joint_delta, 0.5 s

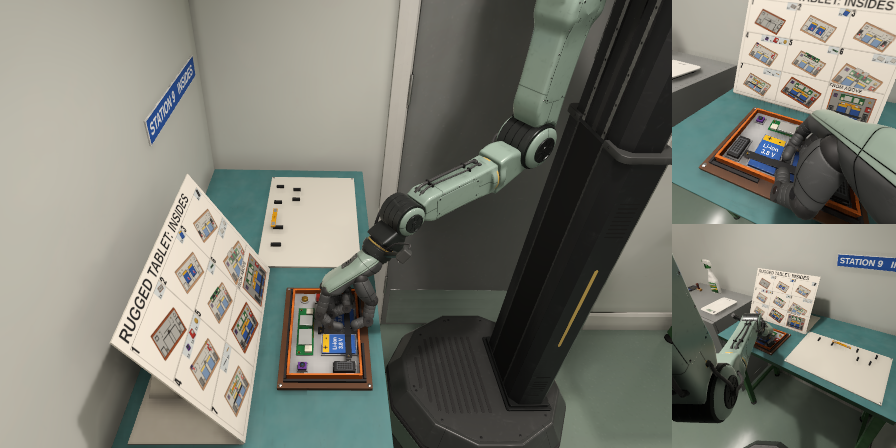R joints -31 -6 90 2 -43 40, 468 286 11, -7 45 -89, 100 -1 -8, 6, tips 22 38 129, 24 71 130, 8 54 76, -14 51 68. Torso joints 792. Camera 526 906 761, -4 -79 -61, -100 3 3

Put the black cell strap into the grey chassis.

R508494535506471490503t500499500i500501500m500500503r500499502
